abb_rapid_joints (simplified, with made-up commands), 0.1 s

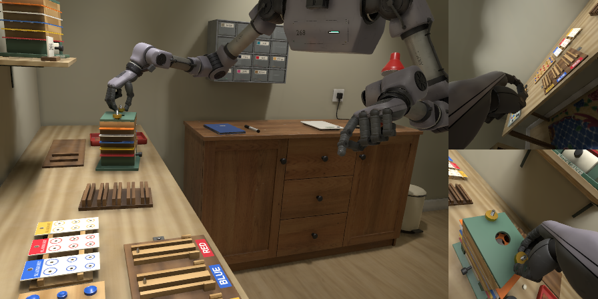R joints 2 49 99 40 -63 17, 498 -531 192, -1 1 -100, 99 -14 -1, 21, tips 16 28 124, 22 64 125, 5 65 125, -12 41 58, -27 39 53. L joints -15 27 124 2 -48 3, 471 387 220, 43 30 -85, -90 25 -36, 0, tips 32 -78 94, 26 -110 121, 5 -40 64, -11 -38 59, -27 -36 54. Torso joints 613. Base. Camera 1123 659 396, -68 -69 -26, -72 69 5
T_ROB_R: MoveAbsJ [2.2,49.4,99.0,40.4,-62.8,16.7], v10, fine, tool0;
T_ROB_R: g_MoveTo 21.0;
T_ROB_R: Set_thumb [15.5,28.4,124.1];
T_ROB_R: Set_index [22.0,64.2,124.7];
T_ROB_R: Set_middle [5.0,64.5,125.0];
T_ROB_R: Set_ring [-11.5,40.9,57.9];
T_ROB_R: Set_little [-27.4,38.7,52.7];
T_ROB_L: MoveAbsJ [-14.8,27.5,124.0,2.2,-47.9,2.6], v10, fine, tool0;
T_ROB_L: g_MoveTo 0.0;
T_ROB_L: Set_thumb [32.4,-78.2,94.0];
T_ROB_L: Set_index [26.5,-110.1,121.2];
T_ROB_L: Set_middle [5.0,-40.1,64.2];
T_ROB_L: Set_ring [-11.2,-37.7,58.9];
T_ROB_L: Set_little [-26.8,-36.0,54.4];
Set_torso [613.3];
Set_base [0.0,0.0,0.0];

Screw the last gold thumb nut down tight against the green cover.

T_ROB_R: MoveAbsJ [6.9,38.2,99.0,14.9,-75.8,41.8], v1500, fine, tool0;
T_ROB_R: g_MoveTo 6.0;
T_ROB_R: Set_thumb [17.3,46.9,118.2];
T_ROB_R: Set_index [21.1,57.4,122.8];
T_ROB_R: Set_middle [5.0,53.5,120.4];
T_ROB_R: Set_ring [-11.4,41.1,57.5];
T_ROB_R: Set_little [-27.2,38.9,51.9];
T_ROB_L: MoveAbsJ [-14.7,27.4,124.0,2.2,-47.9,2.5], v10, fine, tool0;
T_ROB_L: Set_thumb [32.3,-78.2,94.0];
T_ROB_L: Set_index [26.7,-109.6,121.0];
T_ROB_L: Set_middle [5.0,-39.9,65.0];
T_ROB_L: Set_ring [-10.8,-37.7,58.9];
T_ROB_L: Set_little [-26.9,-36.0,54.3];
